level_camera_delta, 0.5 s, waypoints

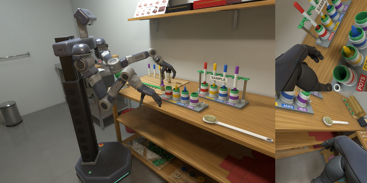R 32 472 994, 0 100 0, 100 0 -7, 96, tips 15 -12 123, 21 106 124, 4 106 125, -13 107 122, -28 104 102. L 205 426 1364, 1 100 1, -100 1 -4, 64, tips 15 -7 124, 23 -86 125, 6 -87 125, -10 -41 62, -22 -39 58. Base. Camera 602, -3 36 93, 100 9 0

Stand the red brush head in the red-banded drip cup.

R500500500500500500500 L506462635493491500501t500500500i500500500m500500500r500501504l501500501 B500500500
